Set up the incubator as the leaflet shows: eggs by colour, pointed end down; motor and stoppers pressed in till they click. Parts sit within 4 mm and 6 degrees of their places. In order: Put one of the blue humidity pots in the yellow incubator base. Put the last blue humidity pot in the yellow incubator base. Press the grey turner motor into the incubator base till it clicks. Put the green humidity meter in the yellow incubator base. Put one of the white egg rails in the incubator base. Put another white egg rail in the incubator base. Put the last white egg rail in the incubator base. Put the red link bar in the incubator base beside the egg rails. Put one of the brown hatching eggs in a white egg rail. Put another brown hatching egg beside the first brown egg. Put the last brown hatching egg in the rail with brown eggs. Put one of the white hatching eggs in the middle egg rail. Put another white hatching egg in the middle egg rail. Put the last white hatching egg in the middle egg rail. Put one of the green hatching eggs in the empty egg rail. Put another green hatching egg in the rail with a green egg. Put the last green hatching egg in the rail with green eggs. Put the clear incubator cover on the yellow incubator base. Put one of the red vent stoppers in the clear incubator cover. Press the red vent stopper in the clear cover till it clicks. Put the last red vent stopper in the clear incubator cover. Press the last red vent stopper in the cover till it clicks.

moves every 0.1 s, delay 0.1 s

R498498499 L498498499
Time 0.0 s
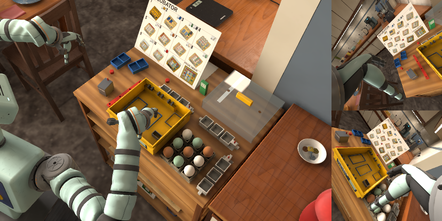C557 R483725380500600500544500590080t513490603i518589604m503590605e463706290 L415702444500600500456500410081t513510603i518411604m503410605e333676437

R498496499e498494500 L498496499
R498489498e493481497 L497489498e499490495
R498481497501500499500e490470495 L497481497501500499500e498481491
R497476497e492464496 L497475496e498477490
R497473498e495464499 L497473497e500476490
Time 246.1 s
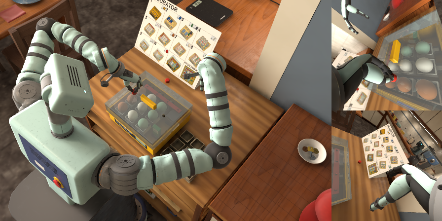C557 R535724432500600500506500600080t513490603i517589604m504589605e542724351 L466749437501600500400501497002t513468604i517454605m504454605e382705480

hold
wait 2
L501495502500499501500i501498500m499491504
L504489506500495501500t500502500i501496500m499489503
L516490518500485501500t500503500m500495500
L527493531500475502500t500502500i500498500m500503497
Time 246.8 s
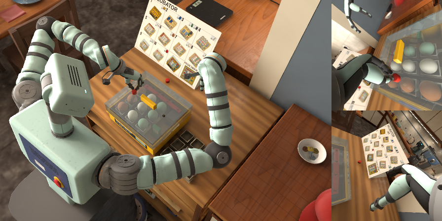C557 R535724432500600499506501600080t513490603i517589604m504589605e542724351 L470747442499600499401499486009t512470604i518451606m503444608e384702479

L533496538499470503500t500504500i500496500m500503497
L535498540499469503500t500503500i499497500m500503498
L535500541499468502500t500506500i500494500m500497499
L534503541500468502500t500503500i500498500m500499500
L532510539499468502500t500506500i500494500m500494500
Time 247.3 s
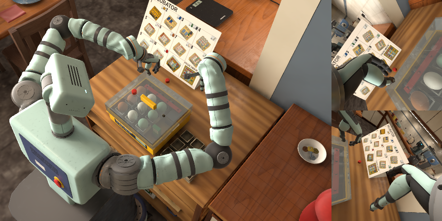C557 R535724432500600499506501600080t513490603i517589604m504589605e542724351 L487747461494600495422492438016t512475604i518447606m503447605e398698475

L531519536499468501500t500502500i500498500m500498500
L525531530499468501500t500507500i500493500m500493500
L518540524499469501500t500502500i500498500m500498500
L510541515499472500500t500507500i500494500m500494500
L504537506499476499500t500502500i500499500m500499500
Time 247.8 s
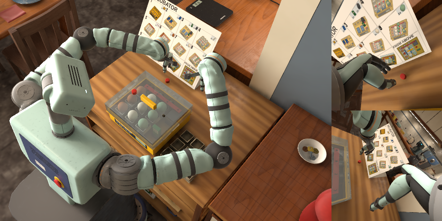C557 R535724432500600499506501600080t513490603i517589604m504589605e542724351 L502763478495599487470486406027t512480604i518441606m503441605e420704465

L500529502500482499500t501505500i500495500m500495500
L498518500500488500500
L498508499500494500500
L499502499
Lt500501500
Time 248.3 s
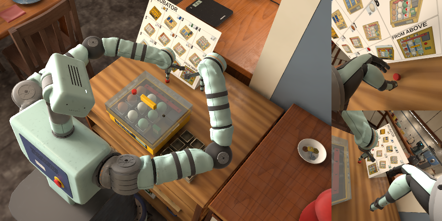C557 R535724432500600500506500600080t513490603i517589604m504589605e542724351 L503774479498599485494485401037t513485604i518435606m503435605e427712461

hold
hold
hold
L498498500
L497498500
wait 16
L499505500500500499500
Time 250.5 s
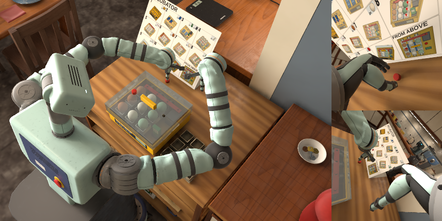C557 R535724432500600500506500600080t513490603i517589604m504589605e542724351 L503774479499599485494485401038t513486604i518435606m503435605e427712461

L499512499
L499515499
L499517499
L499513499
L498508499t500497500i500503500m501503500
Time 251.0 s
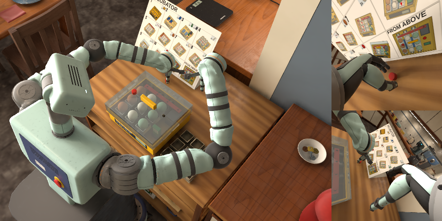C557 R535724432500600500506500600080t513490603i517589604m504589605e542724351 L503781479499599485494485401038t513486604i518435606m503435605e428716460

L498503500t500492500i500509500m501509500
L498500500t500488500i500513500m500512500
Lt500489500i500512500m500512500
Lt500494500m500506500
Lt500501499i500502499m500501499
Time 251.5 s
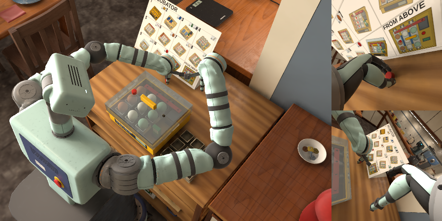C557 R535724432500600500506500600080t513490603i517589604m504589605e542724351 L503784479499599485494485401018t513477605i518446606m503446606e428718460

Lt500496498i499504498m500501498
Lt501491497i499506498m500502498
L498497499t501488497m500503499
L498490499500502499500t501493499i500504499m500502500
L499480500500504499500t500494499
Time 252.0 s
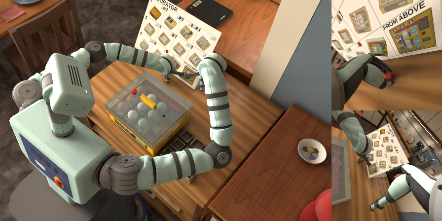C557 R535724432500600500506500600080t513490603i517589604m504589605e542724351 L503783478499599485494485401016t513476604i518448606m503447605e427717461

L498467500500510498500
L498457499499517497500e485477511
L498451497499520497500
L498449494499521497500t501492498i500505498m500503499
L497451486498521497500t501491498i499506498
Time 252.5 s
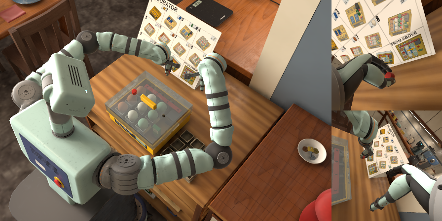C557 R535724432500600500506500600080t513490603i517589604m504589605e542724351 L503765478500599485471486406016t513476604i518448606m503447605e421707465

L497455478498521497500
L497463468498522497500t501490497i499507498m500505498
L496471460497522497500
L496481454497521498500
L496489451497521498500
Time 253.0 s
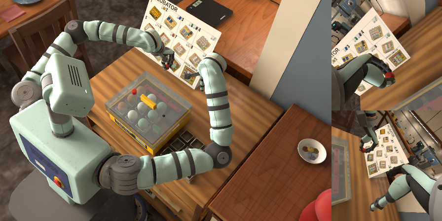C557 R535724432500600500506500600080t513490603i517589604m504589605e542724351 L501743462499598482431486429015t513475604i517449605m503447605e412698469

L496495449496522498500
L495498449496521498500
L496500448496521498500
L496501448496522499500
L496502449496522499500
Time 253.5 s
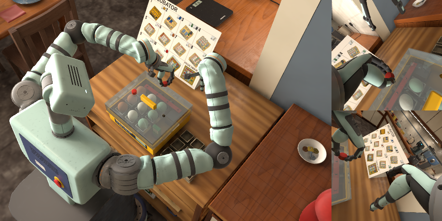C557 R535724432500600500506500600080t513490603i517589604m504589605e542724351 L500741436495598479410487459015t513476604i517449605m503447605e413700469

L496504451495521499500
L496507458496518500500
L497509467497514500500
L498510480497510500500t500492498i500506498m501504499
L498510490498507500500t500493499i500505499m501503499
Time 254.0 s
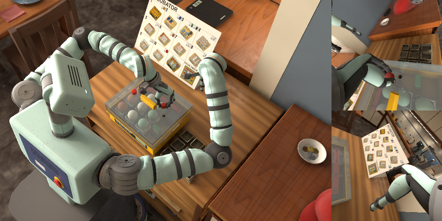C557 R535724432500600500506500600080t513490603i517589604m504589605e542724351 L498744413488596476401486494015t513476604i517449605m503447605e420705466

L498506496
L498501499499501499500
hold
L498498500500500500500
hold
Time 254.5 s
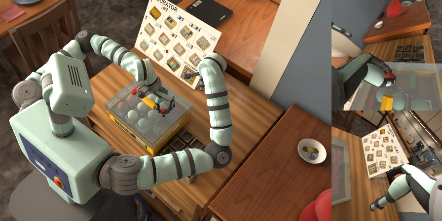C557 R535724432500600500506500600080t513490603i517589604m504589605e542724351 L498747410487596475401487501015t513476605i518449606m503447605e421709466

hold
hold
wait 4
L500504499
L502508498501500501500
L501506498
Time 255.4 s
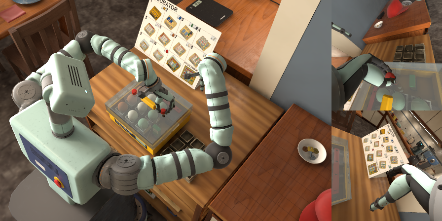C557 R535724432500600500506500600080t513490603i517589604m504589605e542724351 L498748410487596475401486501015t513476605i518449606m503447605e421710466

L499503499
L498501501
L498499502
L498499502
L498499502501500500500
